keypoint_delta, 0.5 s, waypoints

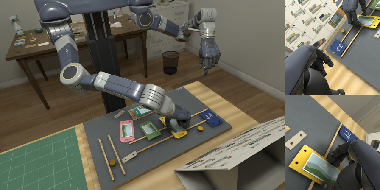R 102 528 464, 0 100 0, 88 0 47, 39, tips 15 20 125, 24 74 126, 6 73 125, -10 40 66, -21 39 60. L 262 407 695, -1 100 0, -2 0 100, 35, tips 15 -12 124, 15 -81 125, 6 -43 74, -10 -40 66, -21 -40 59. Base. Camera 571, -4 61 79, 100 6 0

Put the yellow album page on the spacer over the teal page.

R500501500509500505491500495t500507499i500494500m500495500r500500499l500500498 L500500500t500501500i500500500m500500500r500500500l500500500 B500500500
